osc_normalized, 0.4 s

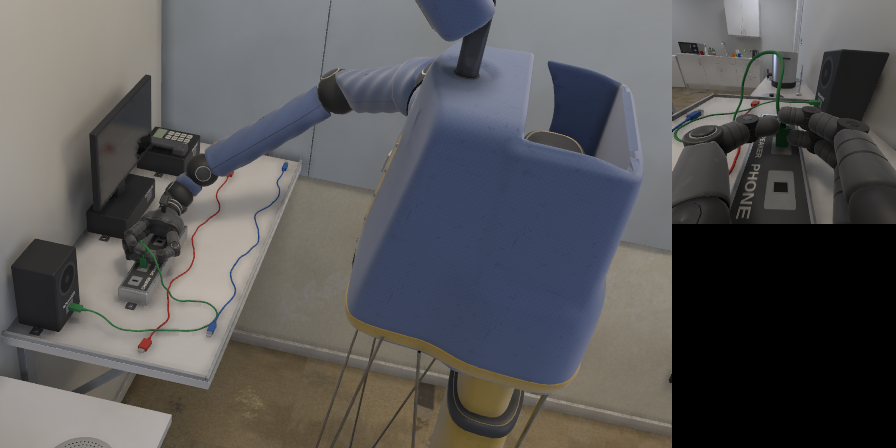R 722 -163 74, -8 99 -8, 100 8 0, 3, tips 0 -17 159, 15 3 159, -15 15 161. Base. Camera 25 1228 1289, 14 -81 -57, -96 -25 13

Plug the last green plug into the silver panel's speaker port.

[-0.004, 0.000, -0.034, -0.001, -0.005, 0.003, 1.00, 0.000, 0.000, 0.000, 0.000, 0.000, 0.000, 0.000, 0.000, 0.000, 0.000, 0.000, 0.000]
